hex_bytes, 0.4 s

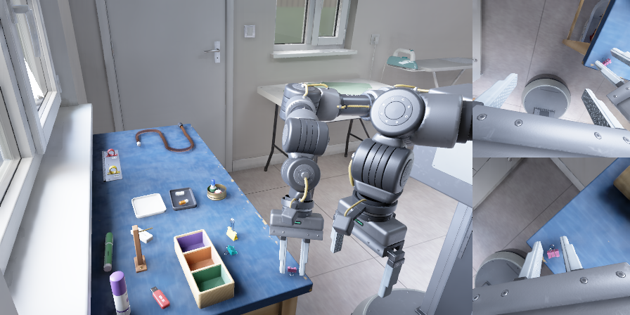R 130 524 544, -5 93 -37, -99 0 14, 31. L 232 437 460, 0 100 0, -44 0 90, 110. Camera 545, 1 43 90, 100 -1 0

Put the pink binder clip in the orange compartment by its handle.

7F47FC8078008007FFB7D8007FF8008008007FF000
